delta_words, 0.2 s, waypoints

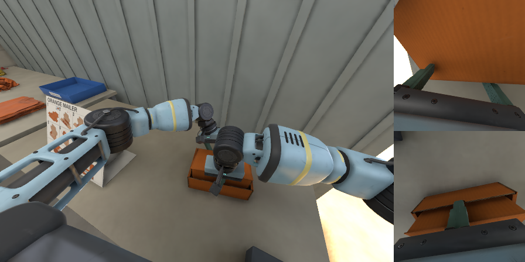R 84 438 241, 2 100 8, -98 0 20, 0. L 108 454 383, 42 85 -30, -63 52 58, 106. Base. Camera 534, 0 64 77, 100 0 0

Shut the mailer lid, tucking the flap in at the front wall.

R right 1 away 1 tipaway 0 L down 7 near 1 tipleft 1 close 1 B500500500
